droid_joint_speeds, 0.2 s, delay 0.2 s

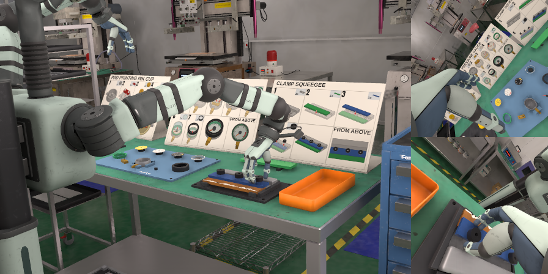R joints 113 24 -10 52 -43 -98 -145, 484 -385 847, 0 0 -100, -96 28 0, 35, tips 13 16 104, 20 64 105, 5 63 105, -8 35 50. L joints 170 17 56 86 74 -42 -27, 442 123 1218, 0 0 -100, -100 0 0, 81, tips 13 10 103, 18 -89 104, 3 -89 105, -11 -90 102. Torso joints 626. Base. Camera -610 -1126 1298, 74 63 -24, 64 -77 -6

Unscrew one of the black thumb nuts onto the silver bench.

[0.59, 0.58, 0.11, 0.80, 0.69, 1.06, 1.14, 0.57, 0.000, 0.000, 0.000, 0.000, 0.000, 0.000, 0.000, 0.000, 0.000, 0.000, 0.000, 0.000, 0.00, 0.00, 0.00, 0.00, 0.00, 0.00, 0.00, 0.00, 0.000, 0.000, 0.000, 0.000, 0.000, 0.000, 0.000, 0.000, 0.000, 0.000, 0.000, 0.000, 0.000, 0.000, 0.000, 0.00]
